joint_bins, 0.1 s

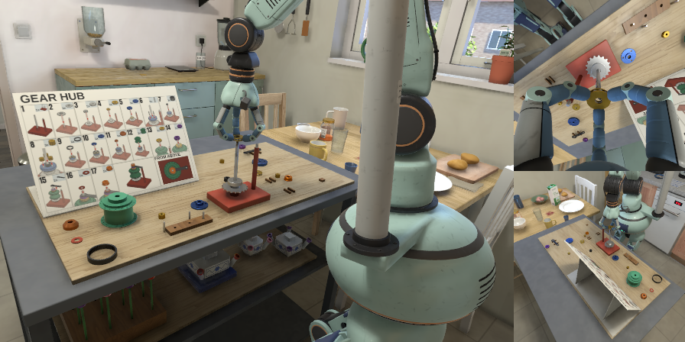R joints -21 3 126 -5 42 0, 325 124 189, 1 0 -100, 91 41 1, 28, tips 0 -23 131, 18 11 131, -19 10 131. Torso joints 264. Base. Camera -295 715 466, 62 -68 -39, -71 -70 8

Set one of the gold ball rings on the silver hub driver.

129 128 129 128 127 127 23 128 128 128 128 128 128 128 128 128 128 128 128 128
